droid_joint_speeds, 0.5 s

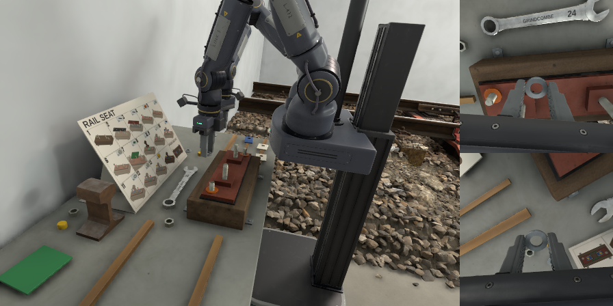R joints -4 55 25 113 -65 44 -76, 384 -37 153, 1 0 -100, 42 91 0, 30. L joints -1 33 -12 126 -37 22 15, 355 247 166, 0 0 -100, -17 -99 0, 31. Torso joints 580. Base. Camera 139 984 514, 17 -89 -42, -97 -22 8

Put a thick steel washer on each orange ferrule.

[-0.57, -0.03, 0.20, 0.22, 0.13, 0.07, 0.69, 1.00, 0.59, -0.37, 0.04, 0.08, 0.08, 0.08, -0.69, 1.00, 0.000, 0.000, 0.000, 0.000]
